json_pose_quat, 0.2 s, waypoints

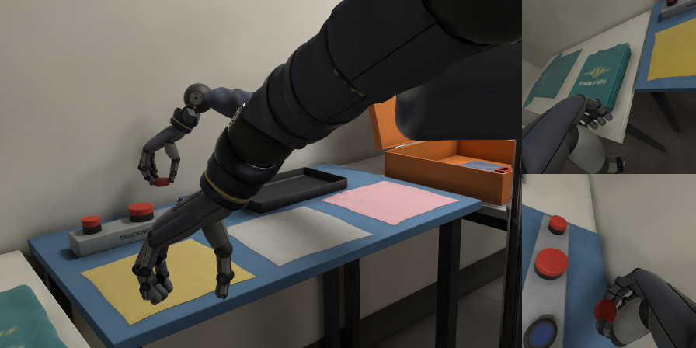R 691 -300 98, 2 0 -100, 96 29 2, 30, tips 15 25 124, 21 70 125, 3 71 126, -13 64 122, -28 66 110. L 385 327 143, 0 0 -100, -100 0 0, 57, tips 15 -10 124, 21 -83 126, 4 -83 125, -13 -83 122, -28 -85 109. Base. Camera 163 877 441, 22 -94 -26, -98 -21 -6
{"right": {"position": [0.691, -0.300, 0.098], "rotation": [0.009, 0.598, 0.802, 0.008], "gripper": 0.030, "thumb": [0.015, 0.025, 0.124], "index": [0.021, 0.070, 0.125], "middle": [0.003, 0.071, 0.126], "ring": [-0.013, 0.064, 0.122], "little": [-0.028, 0.066, 0.110]}, "left": {"position": [0.385, 0.327, 0.143], "rotation": [0.002, 0.707, -0.707, 0.001], "gripper": 0.057, "thumb": [0.015, -0.010, 0.124], "index": [0.021, -0.083, 0.126], "middle": [0.004, -0.083, 0.125], "ring": [-0.013, -0.083, 0.122], "little": [-0.028, -0.085, 0.109]}, "base": [0.000, 0.000, 0.000]}

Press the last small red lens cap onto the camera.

{"right": {"position": [0.673, -0.296, 0.122], "rotation": [0.009, 0.629, 0.778, 0.008], "gripper": 0.016, "thumb": [0.019, 0.060, 0.110], "index": [0.020, 0.047, 0.118], "middle": [0.004, 0.057, 0.121]}, "left": {"ring": [-0.012, -0.084, 0.122]}}
